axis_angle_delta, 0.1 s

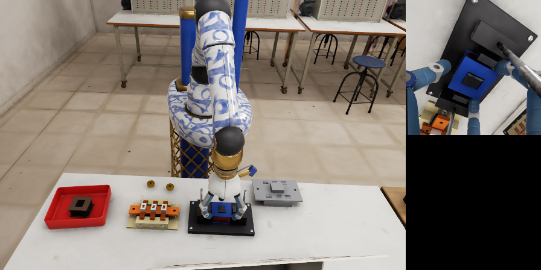R 517 -33 49, -1 0 -100, 97 -22 -1, 67, tips 0 -43 146, 35 21 146, -36 22 146. Base. Camera 1026 -203 703, -79 16 -59, 18 98 3

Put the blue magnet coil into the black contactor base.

position: 0.1 0.0 1.2; rotation: 0.03 1.00 -0.06 0.2; gripper: 8.1; thumb: 0.0 -0.1 0.0; index: 1.0 0.5 0.1; middle: -0.9 0.4 0.1
base: 0.0 0.0 0.0
